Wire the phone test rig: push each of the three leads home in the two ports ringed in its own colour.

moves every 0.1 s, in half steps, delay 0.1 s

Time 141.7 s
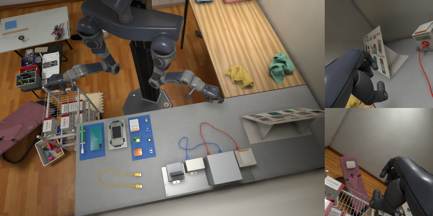C565 R331743392451586489415450482017t517525606i517569608m507543574r490540566l479539560e404766454 L577743373546587481420550534016t517475606i517431608m507457574r490460566l479461559e485765425

B491512549
B493509536
B496505520
B499502510
B500504514
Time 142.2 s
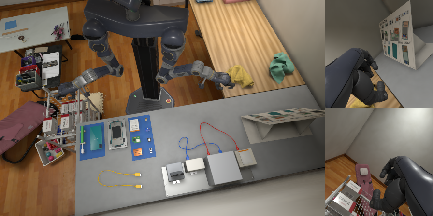C565 R347743378453586482419450470017t517525606i517569608m507543574r490540566l479539560e411766449 L593743394548587487416550522016t517475606i517431608m507457574r490460566l479461559e496765434

B498509528
B497515544
B496519557
B495521565
B494522569
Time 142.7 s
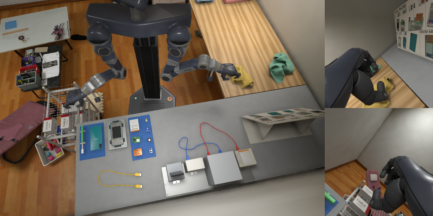C565 R367743361456587475424450458017t517525606i517569608m507543574r490540566l479539560e418766443 L607743415550587495414550509016t517475606i517431608m507457574r490460566l479461559e504765439

B495522568
B495520563
B496517553
B497513540
B499508525
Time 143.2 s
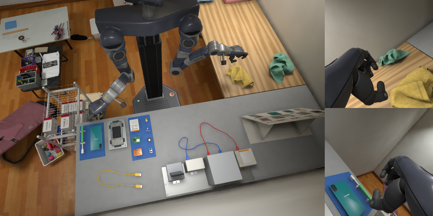C565 R402743344463586466436450442017t517525606i517569608m507543574r490540566l479539560e433766434 L624743451550587506414550489016t517475606i517431608m507457574r490460566l479461559e518765451

B500503512
B501503511
B501507523
B502513540
B503517553
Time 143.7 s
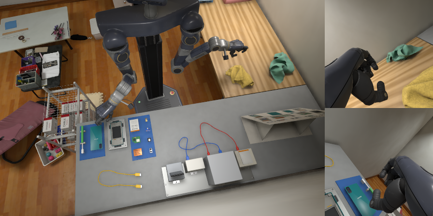C565 R413743339466587463441450437017t517525606i517569608m507543574r490540566l479539560e439766432 L626742463549586511415551483016t517475606i517431608m507457574r490460566l479461559e522765455

B504520562
B504522567
B504522569
B504520565
B503518557
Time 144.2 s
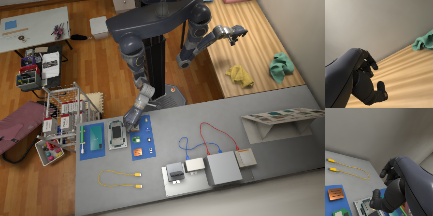C565 R457743328476587456458450424017t517525606i517569608m507543574r490540566l479539560e457766425 L633743500545587522422550463016t517475606i517431608m507457574r490460566l479461559e533765467

B503514545
B502510532
B501505516
hold
hold
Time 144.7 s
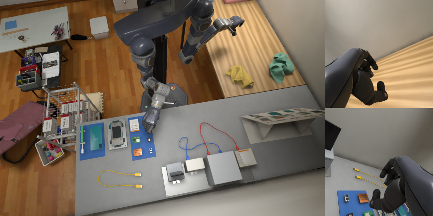C565 R479743327481586453468450420017t517525606i517569608m507543574r490540566l479539560e469766422 L633743520542587527427550453016t517475606i517431608m507457574r490460566l479461559e538765476

hold
hold
hold
hold
hold
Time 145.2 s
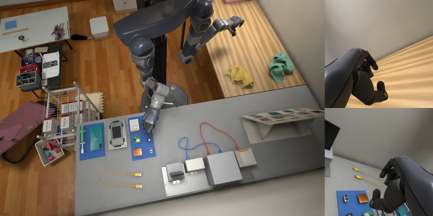C565 R479743327482586453468450420017t517525606i517569608m507543574r490540566l479539560e469766422 L632743520542587527427550453016t517475606i517431608m507457574r490460566l479461559e538765475

hold
R494500494502498497500
R491500488504496493500
R480502475506492490500
R472506461509486484500
R460512445512484479500
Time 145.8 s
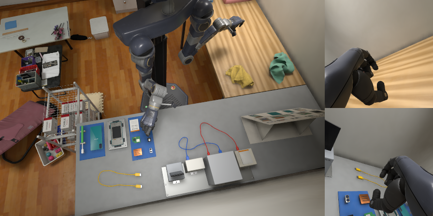C565 R477743324487589455468454417017t517525606i517569608m507543574r490540566l479539560e466766418 L632743520542587527427550453016t517475606i517431608m507457574r490460566l479461559e538765475

R452520431513482477500
R447528424513482477500
R446534421513482477500e438480451
R449538420513482477500e437476453
R448542422514484480500e444472454
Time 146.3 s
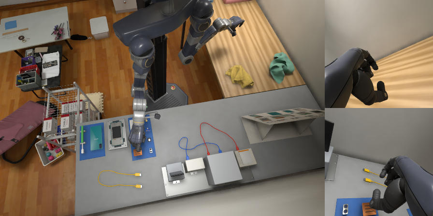C565 R465750305512594467475471408017t517525606i517569608m507543574r490540566l479539560e452763402 L632743520542587527427550453016t517475606i517431608m507457574r490460566l479461559e538765475

R450548423513484482500e449470452
R450552423514484480500
R452556426515484481500
R456556431515484481500
R465554441514484483500
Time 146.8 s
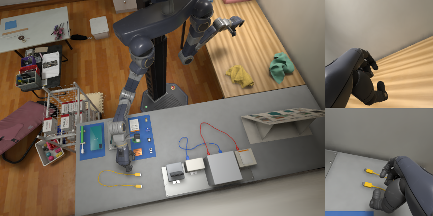C565 R452763284533593484486488402017t517525606i517569608m507543574r490540566l479539560e438754388 L632743520542586527427550453016t517475606i517431608m507457574r490460566l479461559e538765476

R473546455512486486500
R482534471509490492500
R490520485506494494500
R498508496
hold
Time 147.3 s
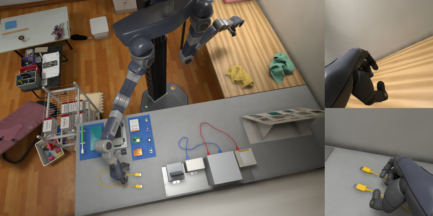C565 R446774273545589498496500400017t517525606i517569608m507543574r490540566l479539560e433744376 L632743519542586527427550453016t517475606i517431608m507457574r490460566l479461559e538765476

R501500503500500500500
R501500503
hold
hold
hold
hold
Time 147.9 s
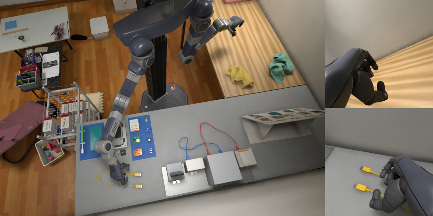C565 R446774273545589499497500400017t517525606i517569608m507543574r490540566l479539560e433744375 L632743519542586527427550453016t517475606i517431608m507457574r490460566l479461559e538765476

R501496503
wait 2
R501498503
hold
R505502503
R510510503
R520524502500498500500
R531540502500496500500
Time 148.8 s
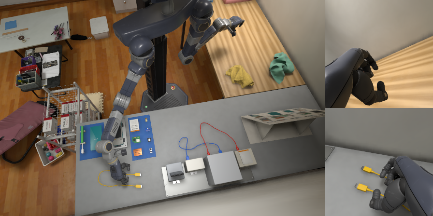C565 R447775273545589499497500400017t517525606i517569608m507543574r490540566l479539560e434744376 L632743520542586527427550453016t517475606i517431608m507457574r490460566l479461559e538765476

R534548501
R529548503500496500500
R520540502e507504504
R508532502
R501524503
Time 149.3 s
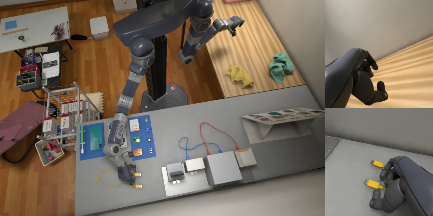C565 R454787273546589501500501400017t517525606i517569608m507543574r490540566l479539560e438747376 L632743519542586527427550453016t517475606i517431608m507457574r490460566l479461559e538765476

R501514503
R502506501
hold
hold
Rt499500501
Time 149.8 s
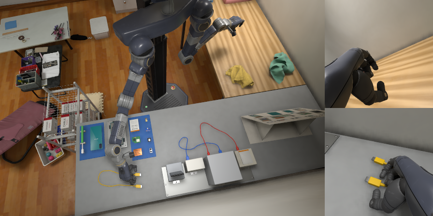C565 R454791273546589500500500400016t518525606i517569607m507543574r490540566l479539560e438747376 L632743520542587527427550453016t517475606i517431608m507457574r490460566l479461559e538765475

Ri500500501
Rt500505501i501496501
hold
Rt500505500i501495500
Ri500495500
Ri500495500
Rt499502500i500495500
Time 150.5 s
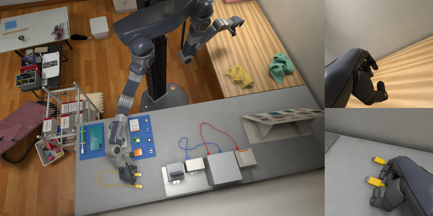C565 R454791273546589500500500400009t518529606i518564608m507543574r490540566l479539560e438747376 L632743520542587527427550453016t517475606i517431608m507457574r490460566l479461559e538765475

R500504504500500500500t499503500i500495500
Rt499504500i500495500
Rt499502499i500498499
Rt500508496i501493495m500500498r500500498l500500498
Rt501514493i503487492m500500497r500500497
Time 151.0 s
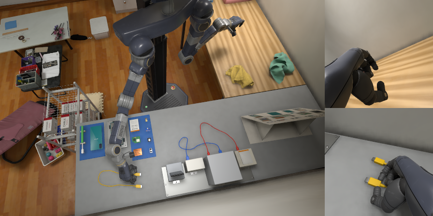C565 R455791273546589500500500400005t518531607i518559608m507543574r490540566l479539560e438747376 L632743520542587527427550453016t517475606i517431608m507457574r490460566l479461559e538765475

Rt501515493i503486492m500500497l501500497
Rt501515492i503484491m500500497r500500497
Rt501515493m500500497r500500497l501500497
Rm500500497
Rm500500497r500500497l500500498
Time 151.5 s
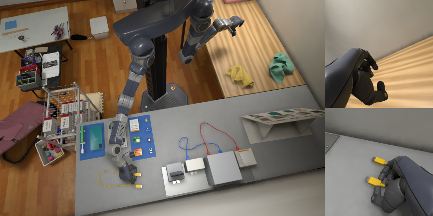C565 R455791273546589500500500400004t519532606i518560608m507543569r490540562l479539556e438747376 L632743520542587527427550453016t517475606i517431608m507457574r490460566l479461559e538765475

Rm500500497r500500497l500500498
R499502502
R499496502m500500497r500501498l500501498
R499482502
R499462502t500514493i503485492m500501498r499501498l500501498
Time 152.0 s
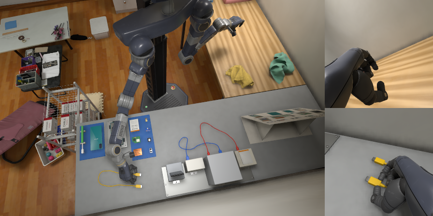C565 R455791273545589500500500400004t519532607i518560608m507544565r491540558l479540553e438747376 L632743520542587527427550453016t517475606i517431608m507457574r490460566l479461559e538765475

R502440501499500497500t499509495i502489494m500501498r499501498
R503422502500500493500t500506497i502491496l500501499
R503410502501500491500m500501499r500502499
R504402500501500491500e480476486
R505398499499500490500e479472484
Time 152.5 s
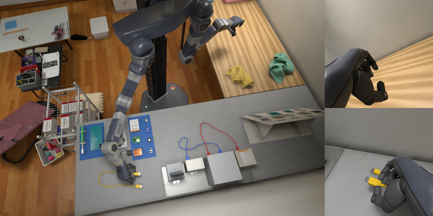C565 R455774273549587500500500400005t518532607i519560609m507545562r490541556l478541551e436745375 L632743520542586527427550453016t517475606i517431608m507457574r490460566l479461559e538765475

R505398499499500490500e482470478
R505398499500502488500e484468475
R505398499500502488500
R510398499500500488500
R513400501500500488500
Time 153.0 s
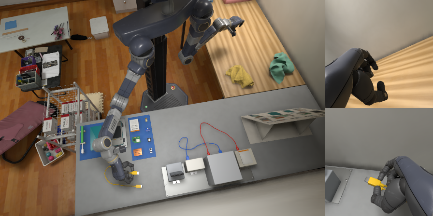C565 R457746272557582499498500400005t519532607i519560609m507545562r490542556l478541551e431737370 L632743519542586527427550453016t517475606i517431608m507457574r490460566l479461559e538765475

R521400500500500488500
R529402503501500487500e493462475
R535406504500500484500
R538408506500502484500
R541408505499502486500
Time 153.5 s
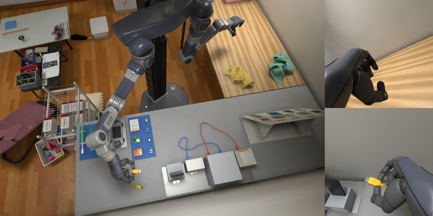C565 R464720271567574499498500400005t519532607i519560609m507545562r490542556l478541551e430727362 L632743519542586527427550453016t517475606i517431608m507457574r490460566l479461559e538765475

R541408505497500485500
R541414505499500486500
R535424504501502487500e505466480
R528440504500500488500
R518460505498500492500
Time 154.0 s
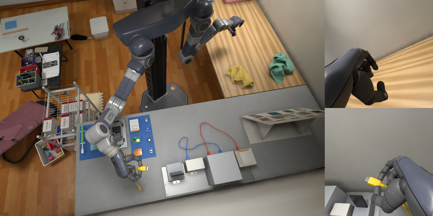C565 R475696272576565498497500400005t519532607i519560609m507545562r490542556l478541551e432718356 L632743519542586527427550453016t517475606i517431608m507457574r490460566l479461559e538765475

R510476503
hold
R501498503501500498500
hold
R500498504
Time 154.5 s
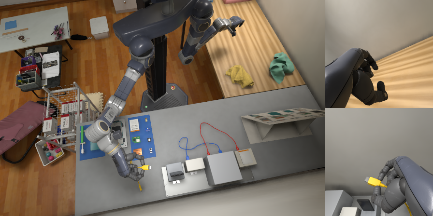C565 R477691272579562497497500400005t519532607i519560609m507545562r490542556l478541551e433716354 L632743519542586527427550453016t517475606i517431608m507457574r490460566l479461559e538765475

hold
hold
hold
R507498508
R515498518499502502500
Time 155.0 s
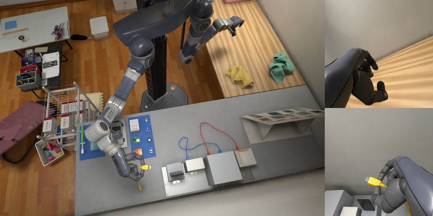C565 R477691272579561497497500400005t519532607i519560609m507545562r490542556l478541551e433716354 L632743519542586527427550453016t517475606i517431608m507457574r490460566l479461559e538765475

R527498529499504502500
R538498542500504500500
R552498555500506500500
R563498564500508500500e505528512
R568502567500508500500e505526512
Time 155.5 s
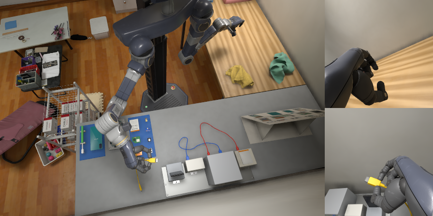C565 R486691281578562494493500400005t519532607i519560609m507545562r490542556l478541551e434722356 L632743519542586527427550453016t517475606i517431608m507457574r490460566l479461559e538765475

R569508565501508498500t500508496i501490494
R573516558499508497500t500507496
R573526549498510496500t500506497i501491495
R573538542499510495500
R574546536500510493500e531544518
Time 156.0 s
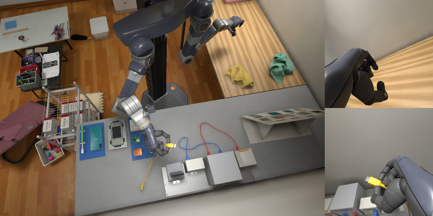C565 R505695296579560486483499401005t519532607i518560609m507545562r490542556l478541551e439731359 L632743520542586527427550453016t517475606i517431608m507457574r490460566l479461559e538765475

R574552531498510492500e534546522
R575554529498510492500e541550526
R576554528498512492500e545548526
R576554528498512492500e546544529
R572556527498514492500e545542530
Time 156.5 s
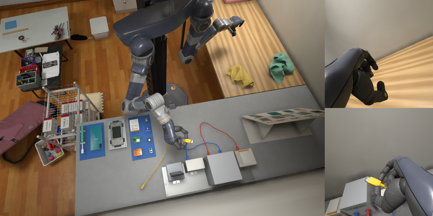C565 R526709304581554477473499404005t519532607i518559609m507545562r490542556l478541551e449743365 L632743520542586527427550453016t517475606i517431608m507457574r490460566l479461559e538765475

R567554527499514495500e545536530
R555550525499516497500e542526524
R542546524501520503500
R527546522505526507500
R514544520507528511500
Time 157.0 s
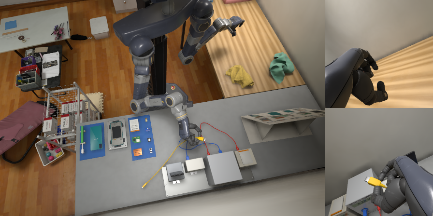C565 R542723310579551465459500409005t519532607i518559609m507545562r490542556l478541551e460752372 L632743520542587527427550453016t517475606i517431608m507457574r490460566l479461559e538765475

R503544515508530514500
R497546514510532515500
R495552513512534516500
R496556511512534516500t500508496i502490494e534492489
R497560510514532515500t500507496e534490489
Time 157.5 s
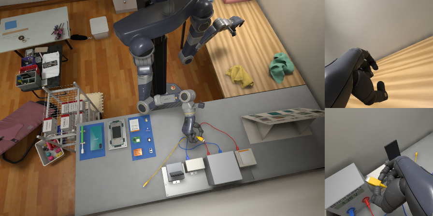C565 R543737313559563450435501424005t519532607i518559609m507545562r490542556l478541551e471753372 L632743520542587527427550453016t517475606i517431608m507457574r490460566l479461559e538765475

R496562507515532513500t500506497i502491495e536492493
R496566502516534512500e539494497
R497568501516534512500e540492498
R499568497517532510500e540490498
R501568491518532508500e541488496
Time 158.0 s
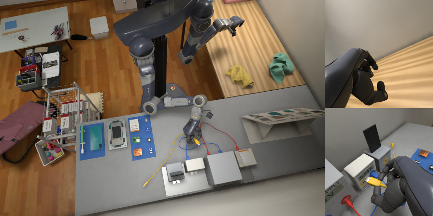C565 R542755314533577445414500449005t519532607i518559609m507545562r490542556l478541551e480751371 L632743520542587527427550453016t517475606i517431608m507457574r490460566l479461559e538765475

R501568487517532507500t500507497i502490494e542484494
R502564485517530507500
R502554485516526504500t500509496i502489493
R501542487512520503500t500510495i501487492
R500528488509514501500t501512494i502486491
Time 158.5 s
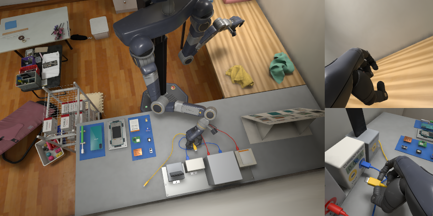C565 R542774311512586451403500475005t518532607i519559608m507545562r490542556l478541551e492746370 L632743520542587527427550453016t517475606i517431608m507457574r490460566l479461559e537764475

R500516493506508501500t501511495i503487492
Rt500506497i502491495r500501499
R499500502
hold
Rr499500500
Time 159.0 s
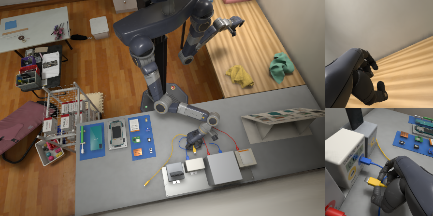C565 R542778309508589455402499482005t519532607i519559608m507545562r490543555l478541551e496744369 L632743520542587527427550453016t517475606i517431608m507457574r490460566l479461559e537764475

hold
hold
R498500499
R497500498
hold
hold
